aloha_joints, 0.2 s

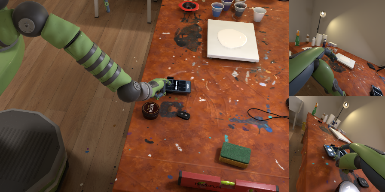R joints -24 68 -32 76 -80 -44 57, 789 16 2, 18 27 -94, 54 77 33, 0, tips 35 91 109, 30 128 139, 5 30 68. L joints 0 4 -26 144 -16 -43 44, 562 372 220, 70 -39 -60, -62 -75 -24, 118, tips 15 27 141, 23 -110 144, 6 -110 144. Torso joints 383. Camera 873 -955 953, -10 72 -69, 99 16 2
[-0.005, 0.074, -0.445, 2.507, -0.273, -0.754, 0.775, 1.00, 0.015, 0.027, 0.141, 0.023, -0.110, 0.144, 0.006, -0.110, 0.144, -0.426, 1.194, -0.564, 1.327, -1.388, -0.764, 0.987, 0.00, 0.035, 0.091, 0.109, 0.030, 0.128, 0.139, 0.005, 0.030, 0.068, 0.383]

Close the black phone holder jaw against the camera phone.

[-0.006, 0.072, -0.445, 2.506, -0.272, -0.750, 0.774, 1.00, 0.015, 0.027, 0.141, 0.023, -0.110, 0.144, 0.006, -0.110, 0.144, -0.444, 1.216, -0.593, 1.311, -1.453, -0.730, 1.065, 0.00, 0.035, 0.091, 0.109, 0.025, 0.089, 0.150, 0.005, 0.030, 0.068, 0.382]
